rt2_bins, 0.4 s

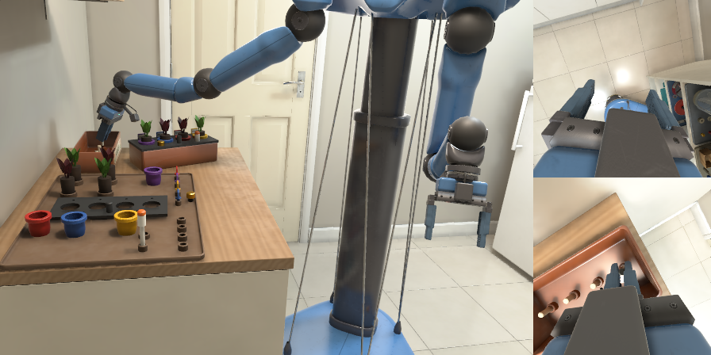R 151 -926 59, 11 -41 -90, -96 -28 1, 11. L 410 273 77, 37 7 -93, 17 -99 -1, 94. Base. Camera 1378 248 495, -87 -37 -33, -41 91 5

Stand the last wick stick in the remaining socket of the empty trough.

0 128 128 121 128 128 128 230 128 128 128 128 128 128 0 128 128 128
